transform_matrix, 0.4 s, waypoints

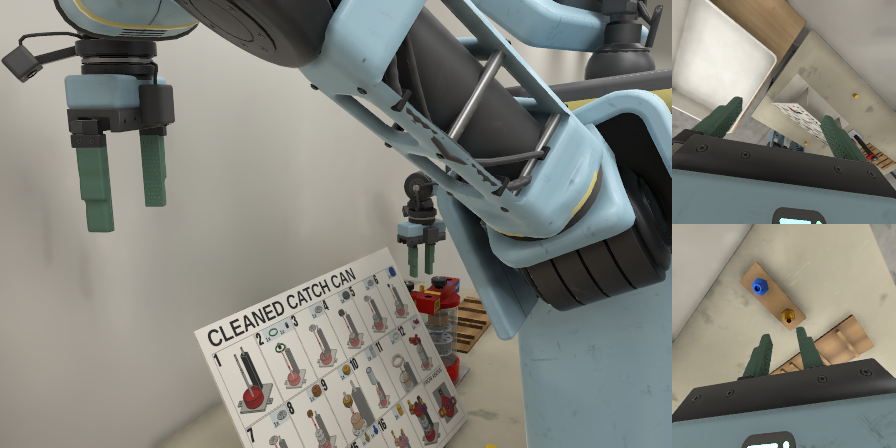R 458 -562 89, 0 0 -100, -51 -86 0, 35. L 402 356 411, 0 0 -100, 40 -92 0, 110. Base. Camera -50 755 515, 48 -85 -21, -87 -49 -2
right matrix: 0.861 -0.509 -0.005 0.458 -0.509 -0.861 0.004 -0.562 -0.006 -0.001 -1.000 0.089; gripper: 0.035
left matrix: 0.918 0.396 0.003 0.402 0.396 -0.918 0.002 0.356 0.003 0.000 -1.000 0.411; gripper: 0.110
base: 0.000 0.000 0.000

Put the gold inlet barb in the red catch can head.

right matrix: 0.866 -0.500 0.001 0.462 -0.500 -0.866 -0.001 -0.574 0.001 0.000 -1.000 0.074
